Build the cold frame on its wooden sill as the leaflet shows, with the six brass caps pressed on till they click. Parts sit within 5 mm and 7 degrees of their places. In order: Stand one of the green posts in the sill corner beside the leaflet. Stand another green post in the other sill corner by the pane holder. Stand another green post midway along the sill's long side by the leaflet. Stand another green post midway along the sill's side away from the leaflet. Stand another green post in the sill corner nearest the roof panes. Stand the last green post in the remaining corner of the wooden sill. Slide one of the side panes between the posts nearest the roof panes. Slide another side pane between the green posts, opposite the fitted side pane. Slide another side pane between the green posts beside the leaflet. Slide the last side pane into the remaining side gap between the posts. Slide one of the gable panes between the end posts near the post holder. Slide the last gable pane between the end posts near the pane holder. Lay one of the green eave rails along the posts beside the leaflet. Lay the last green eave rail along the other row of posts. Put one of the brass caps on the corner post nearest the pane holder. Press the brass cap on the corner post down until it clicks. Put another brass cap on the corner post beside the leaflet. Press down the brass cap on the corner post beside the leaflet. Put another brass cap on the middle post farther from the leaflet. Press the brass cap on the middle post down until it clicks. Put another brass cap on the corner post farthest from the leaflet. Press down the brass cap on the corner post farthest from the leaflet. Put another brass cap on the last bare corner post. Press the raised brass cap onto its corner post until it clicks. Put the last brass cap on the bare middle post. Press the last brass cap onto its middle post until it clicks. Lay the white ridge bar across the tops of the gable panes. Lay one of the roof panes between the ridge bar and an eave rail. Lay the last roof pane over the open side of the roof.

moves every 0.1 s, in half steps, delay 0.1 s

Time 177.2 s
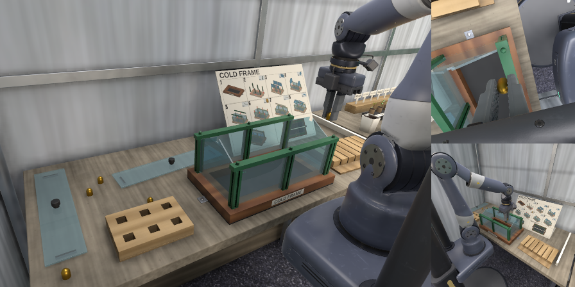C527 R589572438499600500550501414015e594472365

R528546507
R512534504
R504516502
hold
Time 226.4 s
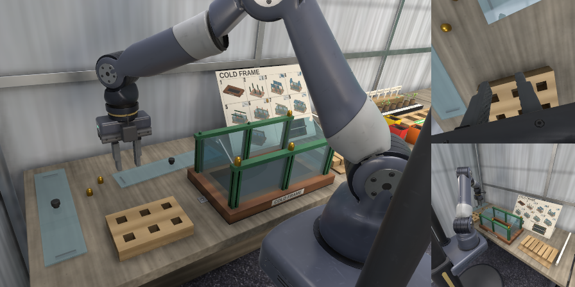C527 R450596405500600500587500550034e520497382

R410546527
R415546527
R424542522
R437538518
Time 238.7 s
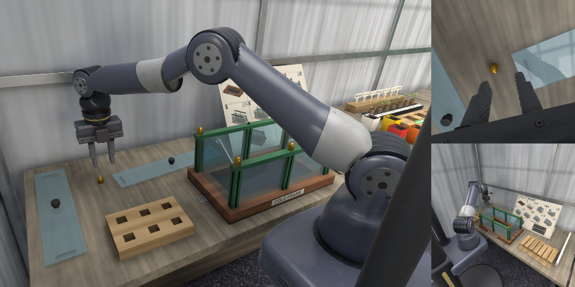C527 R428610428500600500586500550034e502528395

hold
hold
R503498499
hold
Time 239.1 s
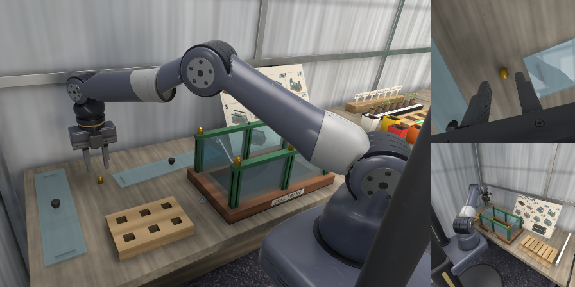C527 R427612427500600500586500550034e501530395

R503500499
R503510499
R503522499
R503532499
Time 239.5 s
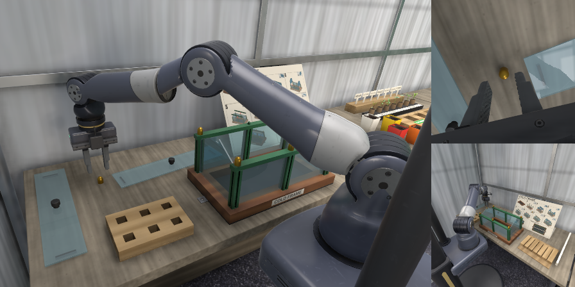C527 R427614427500600500586500550034e501531395

R503538499
R503532499
R502524501
hold
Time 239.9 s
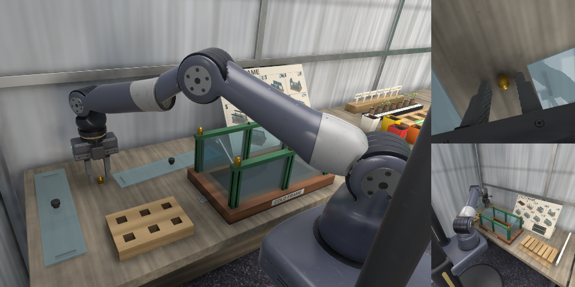C527 R426621427500600500586500550034e500535396

R503502499
R503498499500500500466
hold
hold
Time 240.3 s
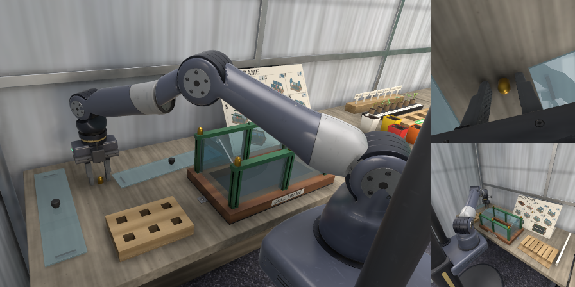C527 R426622427500600500586500550027e500535396

hold
hold
hold
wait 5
R505498498
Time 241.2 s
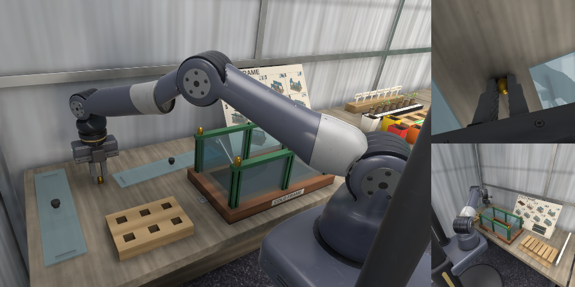C527 R426622428500600500586500550015e500535396

hold
R503498499
hold
R503496499
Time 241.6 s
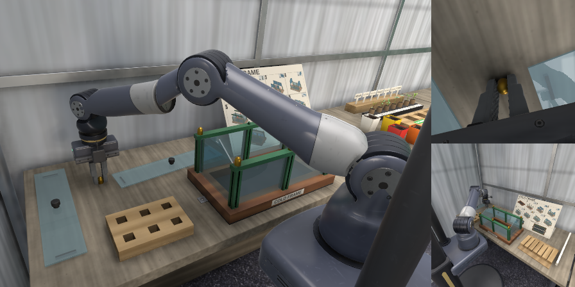C527 R427622427500600500586500550015e500535396

R503488499
R503478499
R510460503
R520444505
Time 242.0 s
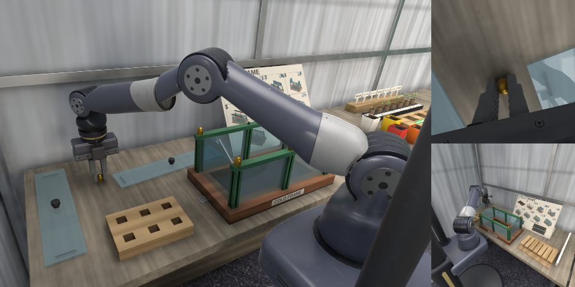C527 R427618428500600500586500550015e501532396

R544430511
R568428516
R585432523
R590446525
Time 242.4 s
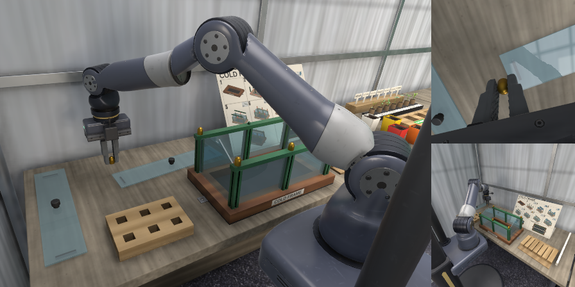C527 R440603431499600500586500550015e511513396

R597454526
R601460526
R601462526
R600464528
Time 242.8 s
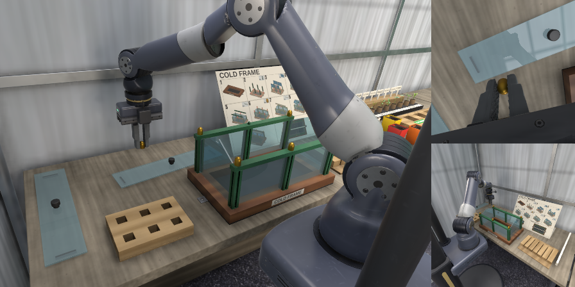C527 R461595437499600500586500550015e526498396

R602464529
R603466527
R601466526
R600464528
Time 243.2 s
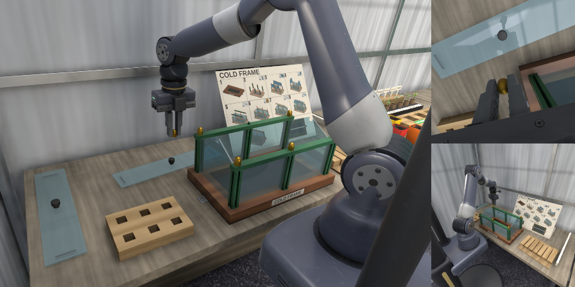C527 R483587443499600500586500550015e540488395

R602464529
R602464529
R601466526
R603468527
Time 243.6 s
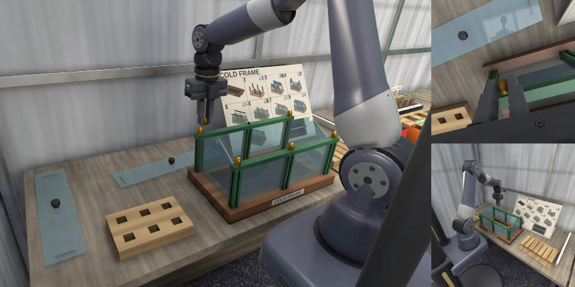C527 R505580449499600500586500550015e554481392

R605472528
R602478529
R592492526
R577506521
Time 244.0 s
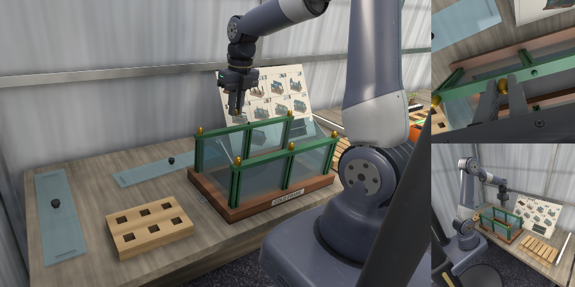C527 R527576455500600500586500550015e564478390

R547516513
R524520505
R510514503
hold
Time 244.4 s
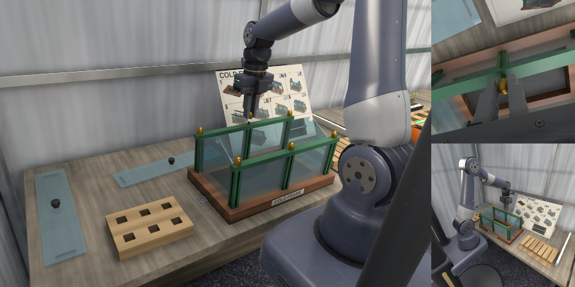C527 R534579457500600500586500550015e566478391

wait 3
R500500500
hold
R498500499
hold
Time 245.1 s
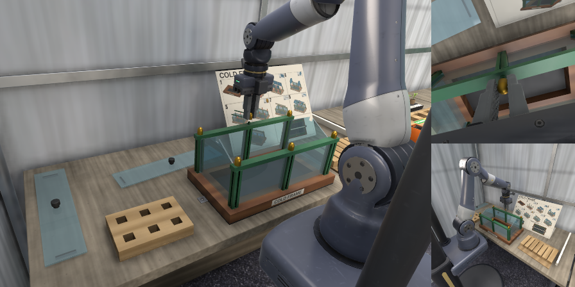C527 R534580457500600501586500550015e565478391

hold
hold
R503504499
R503508499
R503512499
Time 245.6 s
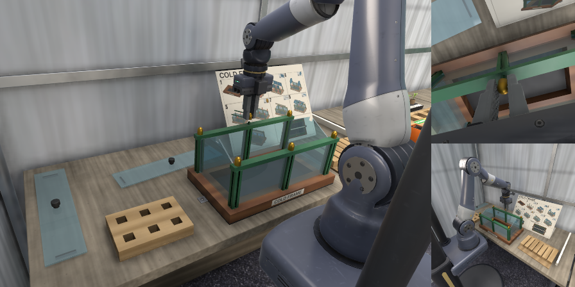C527 R534580457500600500586500550015e565478392

R500512500
R500510500
R501510498
R503506499
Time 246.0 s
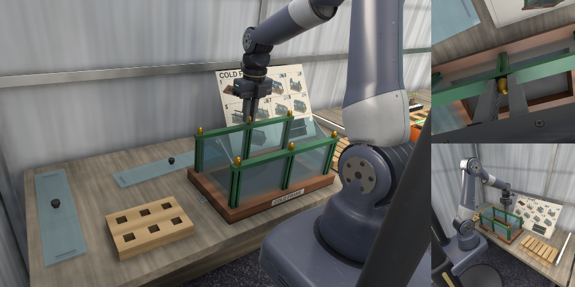C527 R533583457500600500586500550015e565479393

hold
hold
hold
R500498500500498500511
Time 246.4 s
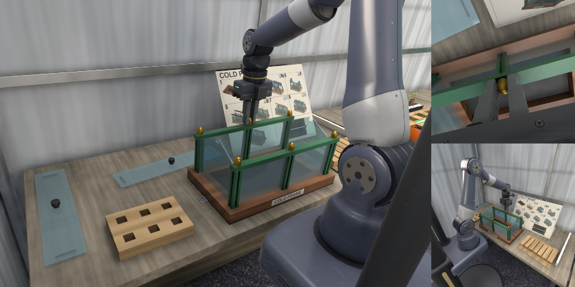C527 R534584457500600500586500550015e565479393

hold
hold
hold
R503492499
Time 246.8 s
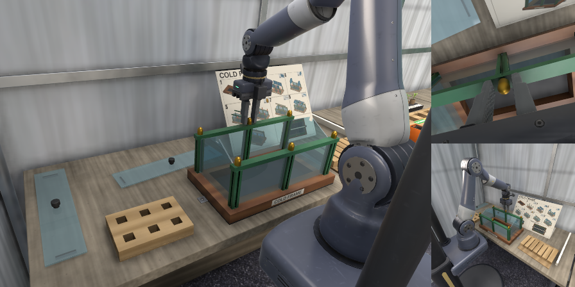C527 R533583457500600500586500551026e564479393

R503482499
R501476498
R501476498
R501480498
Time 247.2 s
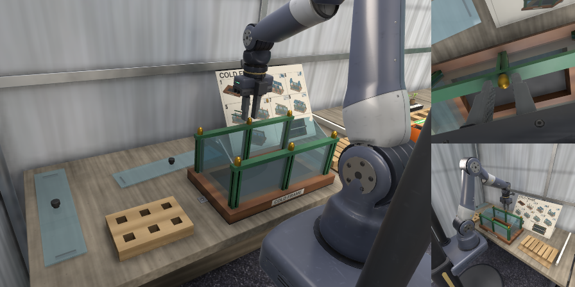C527 R533579457500600501586500551026e565478391

hold
hold
R502500501500500500475
hold
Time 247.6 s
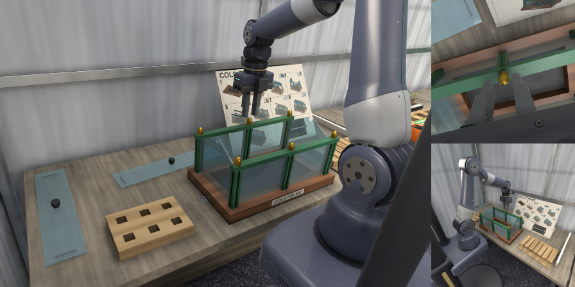C527 R534578457500600500586500551023e566478391

hold
hold
hold
hold
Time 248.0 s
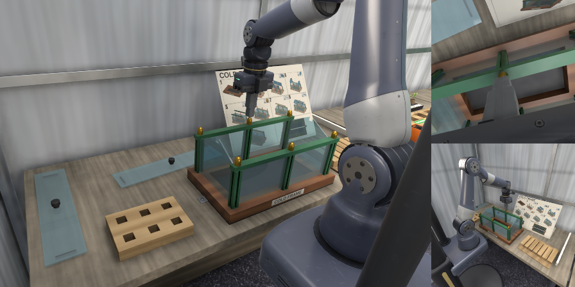C527 R534578457500600500586500551000e566478391

R501500498
R501508498
R501516498
R503520499
R503526499
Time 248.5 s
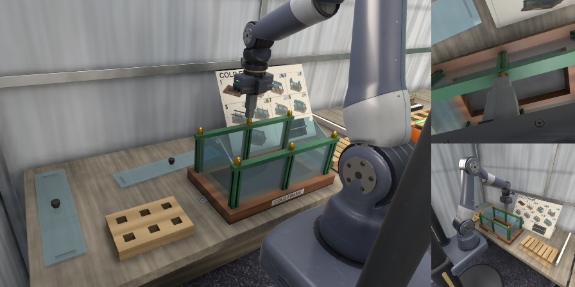C527 R533579457500600501586500551000e565478391

R501530498
R502532496
hold
hold
hold
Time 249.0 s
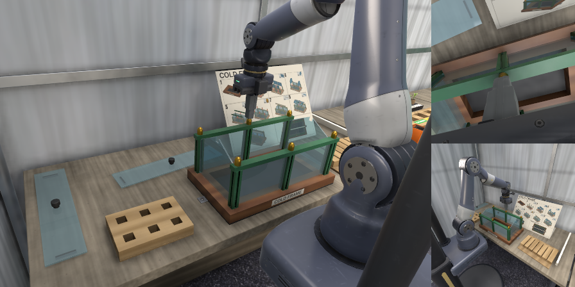C527 R533579457500600502586499551000e565478391

R504518497
R504504497
R501490498
R501474498
R501458498
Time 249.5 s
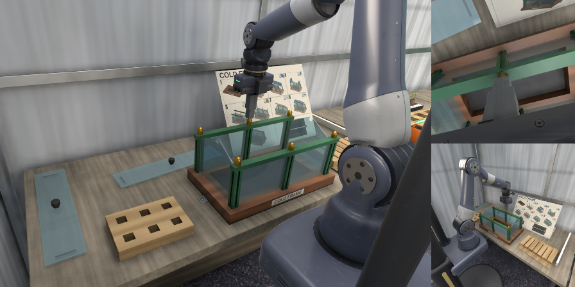C527 R534578457500600500586500551000e566478390

R502454501
R502462501
R500474500
R501488498
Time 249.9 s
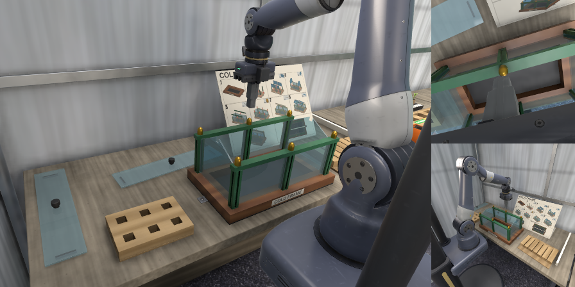C527 R534569457500600501586500551000e567476387

hold
hold
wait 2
B500496500
B500485500
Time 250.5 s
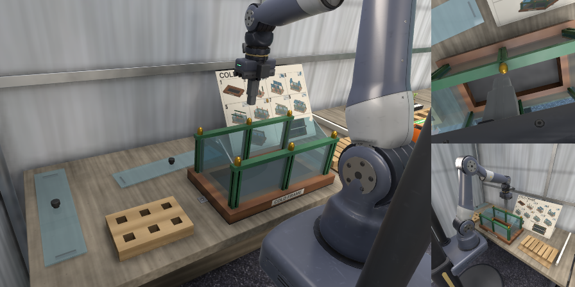C527 R534569457500600500586499551000e568476387

B501470500
B501456500
B501448500
B501445500
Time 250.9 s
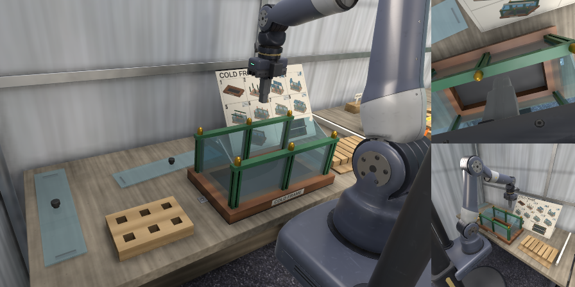C527 R549569466500600500586500551000e583476397

B501448500
B501456500
B501468500
B501483500
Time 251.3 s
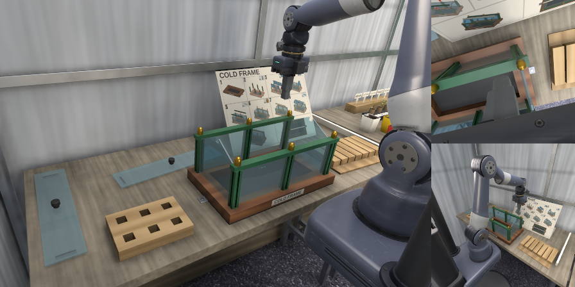C527 R566569477500600500586500551000e599476407

hold
hold
hold
hold
